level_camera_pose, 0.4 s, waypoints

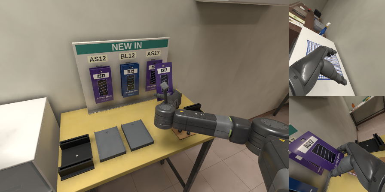R 116 372 587, -32 29 90, 94 -2 34, 86, tips 15 -3 126, 21 99 126, 4 98 126, -13 99 122, -28 97 106. L -515 280 285, -39 18 90, 92 -1 40, 96, tips 15 12 123, 21 -105 124, 4 -106 126, -13 -107 122, -28 -105 102. Base. Head -24 29. Camera 500, 2 56 83, 100 -4 0
R529593397468529590594498534086t500500500i500500500m500500500r500500500l500500500 L371570321461518590592499540096t500500500i500500500m500500500r500500500l500500500 B500500500 E500500

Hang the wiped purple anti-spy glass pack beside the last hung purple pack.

R528593402467526591594498534072t500523502i499493502m501492500r500495501l500501500 Li500499500
